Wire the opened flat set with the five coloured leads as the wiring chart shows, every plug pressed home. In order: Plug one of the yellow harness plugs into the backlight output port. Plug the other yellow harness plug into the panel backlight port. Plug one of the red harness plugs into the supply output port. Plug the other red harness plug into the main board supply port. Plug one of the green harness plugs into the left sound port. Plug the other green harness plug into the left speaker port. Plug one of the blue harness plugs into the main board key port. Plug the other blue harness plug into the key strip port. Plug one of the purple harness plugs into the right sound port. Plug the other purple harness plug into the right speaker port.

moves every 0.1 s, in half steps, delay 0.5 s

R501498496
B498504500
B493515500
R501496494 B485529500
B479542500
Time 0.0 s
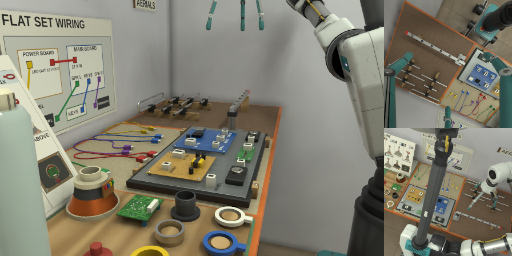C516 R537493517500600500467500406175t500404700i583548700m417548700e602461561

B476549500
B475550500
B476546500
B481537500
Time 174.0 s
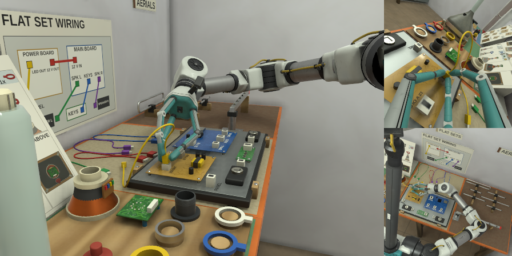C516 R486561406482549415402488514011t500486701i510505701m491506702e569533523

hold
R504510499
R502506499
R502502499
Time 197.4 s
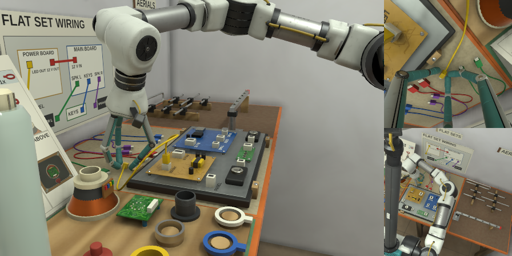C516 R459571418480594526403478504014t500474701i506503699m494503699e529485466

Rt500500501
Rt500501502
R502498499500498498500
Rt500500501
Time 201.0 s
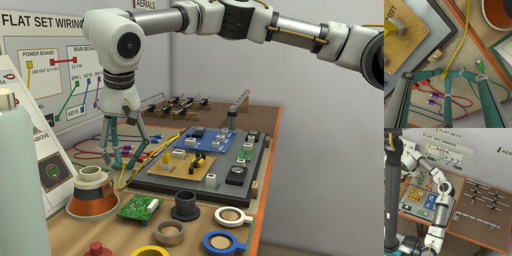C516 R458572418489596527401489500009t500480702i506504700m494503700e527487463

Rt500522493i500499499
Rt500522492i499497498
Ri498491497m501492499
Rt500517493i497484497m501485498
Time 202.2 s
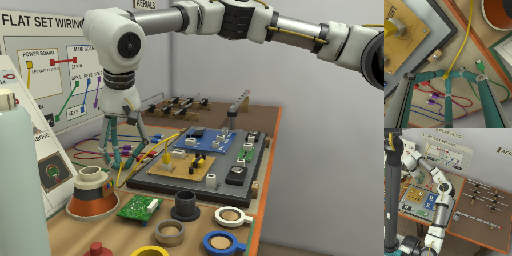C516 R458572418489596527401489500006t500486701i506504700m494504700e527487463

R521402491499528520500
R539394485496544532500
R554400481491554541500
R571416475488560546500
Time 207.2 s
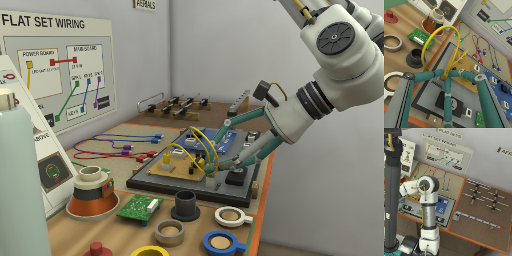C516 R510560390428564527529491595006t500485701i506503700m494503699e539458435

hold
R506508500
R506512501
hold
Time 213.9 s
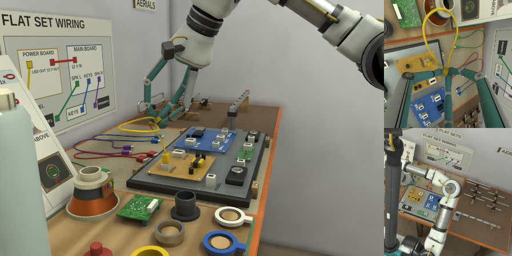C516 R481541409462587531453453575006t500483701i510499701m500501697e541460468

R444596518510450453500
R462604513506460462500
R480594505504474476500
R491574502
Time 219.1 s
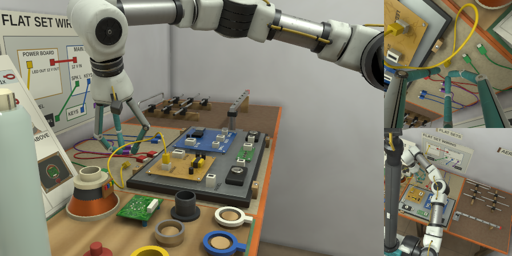C516 R459563422500593538402492518014t500473700i506503700m494503699e526486454

hold
hold
hold
hold
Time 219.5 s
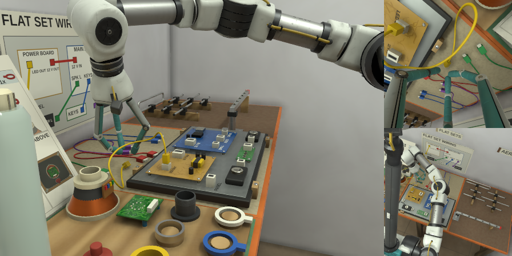C516 R459563422500593538402492518014t500473700i506503700m494503699e526486454

hold
hold
hold
hold
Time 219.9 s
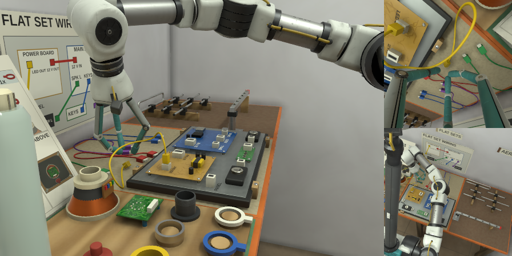C516 R459563422500593538402492518014t500473700i506503700m494503699e526486454

hold
hold
R500506492496500507500
R501514490494502517500
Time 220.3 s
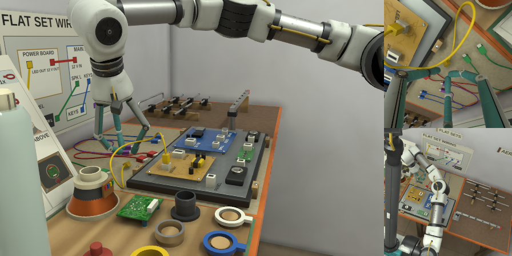C516 R459563422500593538402492518014t500473700i506503700m494503699e526486454

R499520487490502522500e507494537
R499522487490504524500
R501524490491502518500
R500528492
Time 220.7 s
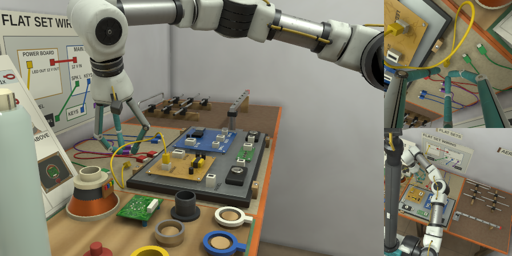C516 R459563422499593538402492518014t500473700i506503700m494503699e526486454

R501526496
R501522496
hold
hold
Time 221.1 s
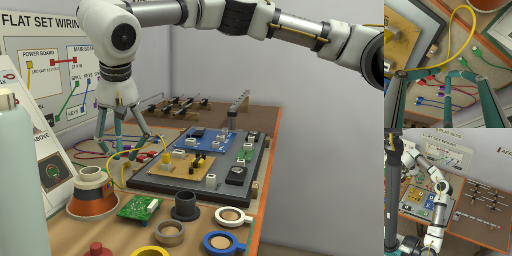C516 R458567420489594533404482520014t500473700i506503700m494503699e527485459

R502500499
hold
hold
hold
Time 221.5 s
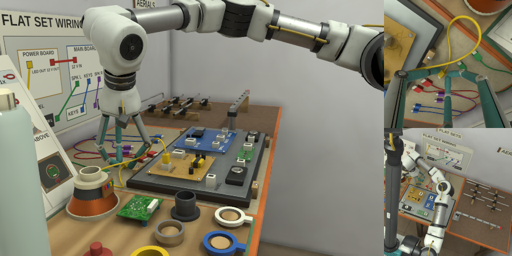C516 R458571419487594532404480520014t500473700i506503700m494503699e527486461

hold
hold
hold
hold
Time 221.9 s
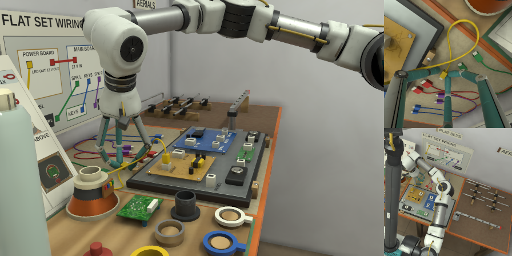C516 R458571419487594531404480520014t500473700i506503700m494503699e527486461

hold
hold
R497500497507502489500
R491502494512504478500
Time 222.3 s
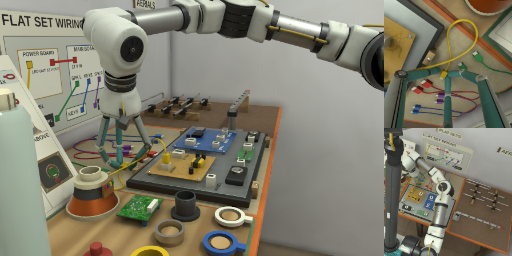C516 R458571419487594531404480520014t500473700i506503700m494503699e527486461

R488506491516504471500
R490508489513502472500
R496504493509502480500
hold
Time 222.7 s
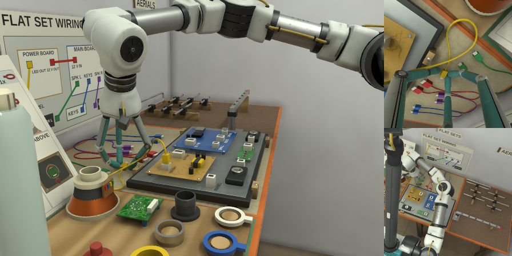C516 R458571419487594532404480520014t500473700i506503700m494503699e527486461

R500500498503500497500
hold
hold
hold
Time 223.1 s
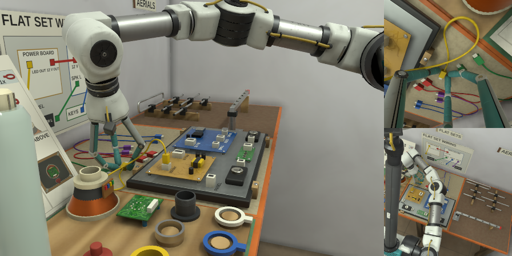C516 R457572419501592538403492521014t500473700i506503700m494503699e524491450

R501498494501492494500
R503498488501486490500
R503500488501488490500
hold
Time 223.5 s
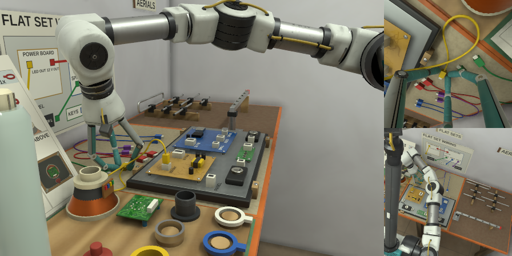C516 R457573418504592540402495521014t500473700i506503699m494503699e524493446

Ri502500501
R503500497500498498500i504500501
Ri505501502
Ri507501502
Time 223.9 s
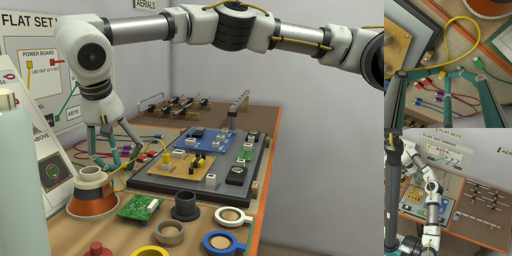C516 R457573418505592540402498517013t500473700i504503699m494503700e524494444

Ri508502502
Ri508502502
Ri508504502
Ri508504502
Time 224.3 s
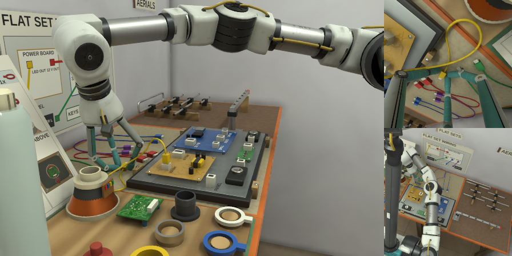C516 R457572417506591540401500515013t500473700i504503699m493503700e523494443

R500500498498500501500i508505502
R502498500489500503500i508506503
R501498502480500505500
R503498503474500504500
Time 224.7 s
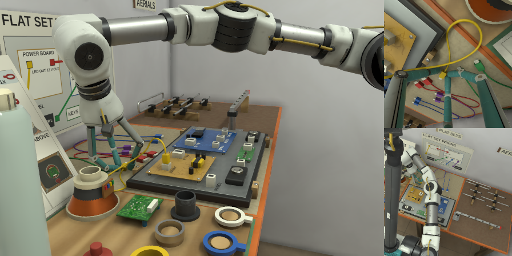C516 R457572417506591540401500515014t500473700i505502699m494503700e523494443

R503498503474500504500i506502502
Ri505500502
Ri504497502
R503498497496500501500i502495501
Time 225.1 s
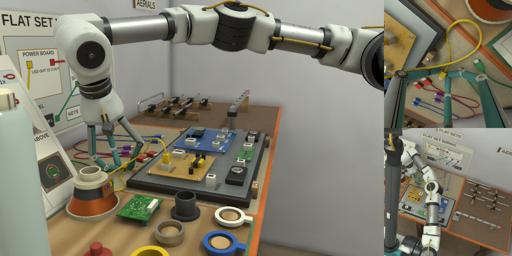C516 R457572417505593537401500515015t500473700i506504700m494503700e524494444

R503500497i501494500
Ri500494498
Ri499496497
Rt500510501i498500498
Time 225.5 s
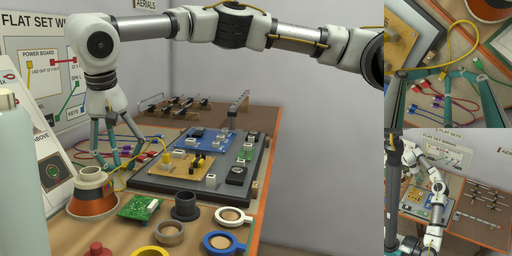C516 R457572417503596526401499515015t500473700i507506700m494503699e524493454

Ri499504500
Rt500512500i500505501
Rt500513499i500506502
Rt500514499i500503502m501497500
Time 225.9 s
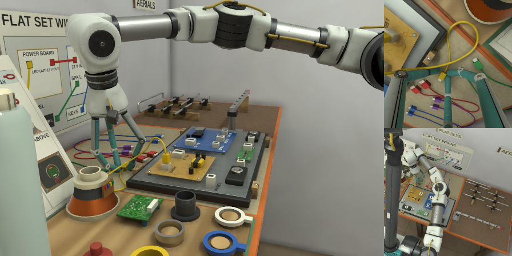C516 R457573417503597525401499515014t500473700i507499699m494503699e524493455

Rt500515497i500499500m502493499
Rt500519494m503488497
Rt500519492m505483495
Rm507479494
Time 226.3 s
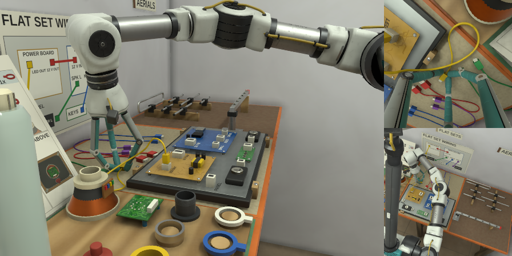C516 R457573417503597525401499515008t500484701i506503699m494506700e525493455

hold
Rt500502499m503494498
Rt500503498m505490497
Rt500506497m507486495
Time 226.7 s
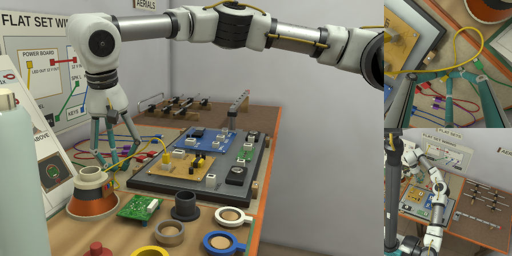C516 R457572417503597525401499515007t500489701i505506700m492509701e525493456

Rt500511496m508482494
Rt500516495m510480493
R502492499t500520493m511479492
R502476499m511477491
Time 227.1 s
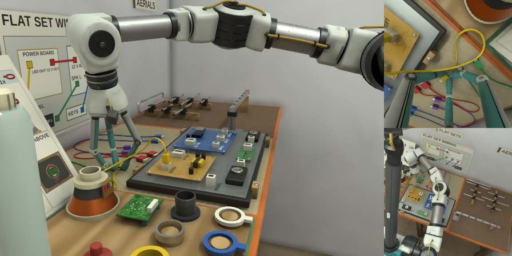C516 R457573417503597525401499515008t500488701i505506700m492508701e525493456

R502452499
R507422498493498502500
R516400496484498506500
R533388494468496510500
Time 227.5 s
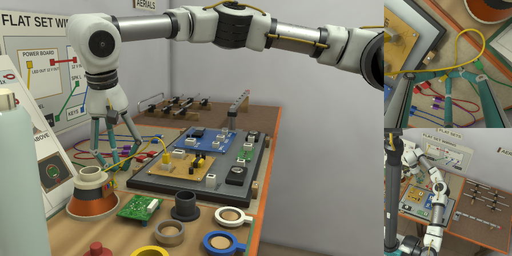C516 R457573417503597525401499515007t500487700i505505699m493506700e525493456

R552388491455494515500
R574400486446492519500
R589414482439492521500e575496674
R599434478436490523500
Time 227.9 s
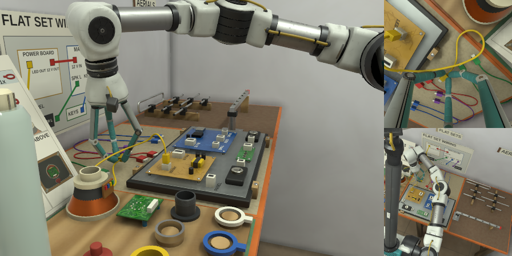C516 R458565417502597523401499514007t500487700i505505699m493505700e525490456

R604448475436490525500
R605466469436490525500
R605480463434492524500
R604494457434492522500
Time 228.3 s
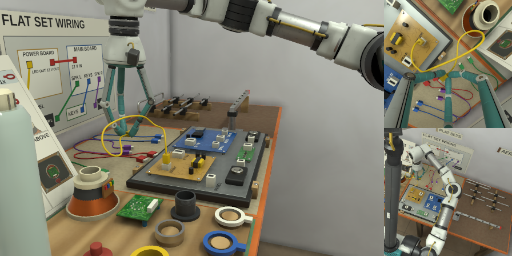C516 R465549414493600500401493512007t500487700i505505699m493505700e532483474

R603508452436492525500e592614608
R600522447436490525500e593622594
R599536443436490525500
R598552441438492525500
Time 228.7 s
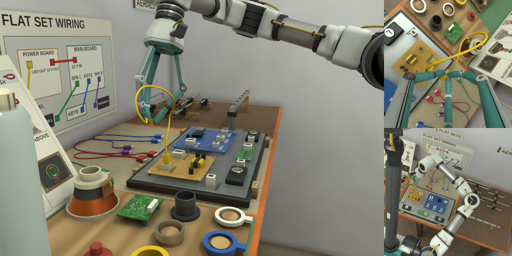C516 R480541408480592466402483511007t500487700i505505699m493505700e545487500

R591564445443494522500
R571574456456496518500
R547572471470496513500
R523552483
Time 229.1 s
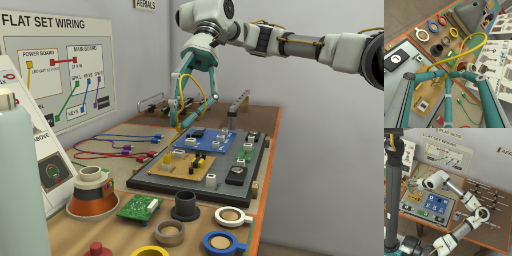C516 R495541399471572437404474514007t500487700i505505699m493505700e559502518

hold
hold
hold
hold
